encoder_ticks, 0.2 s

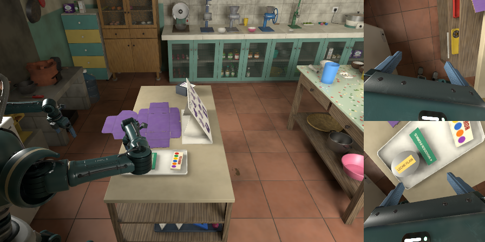R joints 82 49 -92 93 76 -74 45, 533 -255 139, 20 0 -98, 2 -100 1, 110. L joints 81 47 -91 96 74 -76 52, 524 228 144, 21 0 -98, 2 -100 0, 110. Torso joints 425. Base. Camera -266 -846 980, 76 33 -55, 39 -92 -1
2979,2603,996,3106,2908,1208,2563,110,2970,2580,1014,3141,2886,1184,2643,110,425,0,0,2048

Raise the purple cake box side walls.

2980,2602,996,3106,2908,1208,2564,110,2970,2581,1015,3140,2886,1185,2642,110,425,12,20,2029
